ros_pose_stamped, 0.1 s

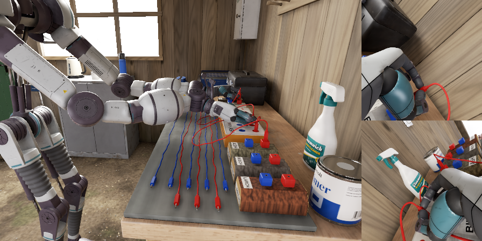R 955 -45 96, 94 13 -32, 14 -99 0, 0, tips 25 47 134, 27 72 138, 9 56 79. L 959 292 110, 77 -61 -19, -62 -79 0, 0, tips 24 -45 134, 28 -69 136, 9 -56 78. Base. Camera 741 -882 377, -9 94 -33, 100 9 0
right_pose: {position: {x: 0.9549, y: -0.0449, z: 0.0957}, orientation: {x: -0.811, y: -0.056, z: -0.581, w: 0.039}}
right_gripper: {position: 0.0000}
right_thumb: {thumb_x: 0.0247, thumb_y: 0.0470, thumb_z: 0.1340}
right_index: {index_x: 0.0273, index_y: 0.0716, index_z: 0.1379}
right_middle: {middle_x: 0.0086, middle_y: 0.0562, middle_z: 0.0786}
left_pose: {position: {x: 0.9592, y: 0.2918, z: 0.1095}, orientation: {x: 0.729, y: -0.252, z: 0.601, w: 0.208}}
left_gripper: {position: 0.0000}
left_thumb: {thumb_x: 0.0239, thumb_y: -0.0451, thumb_z: 0.1342}
left_index: {index_x: 0.0278, index_y: -0.0693, index_z: 0.1364}
left_middle: {middle_x: 0.0088, middle_y: -0.0560, middle_z: 0.0781}
base: {forward: 0.0000, left: 0.0000, turn_left: 0.000}

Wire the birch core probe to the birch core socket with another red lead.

right_pose: {position: {x: 0.9506, y: -0.0471, z: 0.0923}, orientation: {x: -0.819, y: -0.057, z: -0.570, w: 0.034}}
right_thumb: {thumb_x: 0.0275, thumb_y: 0.0703, thumb_z: 0.1194}
right_index: {index_x: 0.0319, index_y: 0.0477, index_z: 0.1214}
right_middle: {middle_x: 0.0087, middle_y: 0.0562, middle_z: 0.0787}
left_pose: {position: {x: 0.9573, y: 0.2954, z: 0.1075}, orientation: {x: 0.732, y: -0.253, z: 0.598, w: 0.208}}
left_thumb: {thumb_x: 0.0270, thumb_y: -0.0660, thumb_z: 0.1224}
left_index: {index_x: 0.0322, index_y: -0.0478, index_z: 0.1196}
left_middle: {middle_x: 0.0088, middle_y: -0.0557, middle_z: 0.0777}
base: {forward: 0.0001, left: -0.0001, turn_left: 0.000}
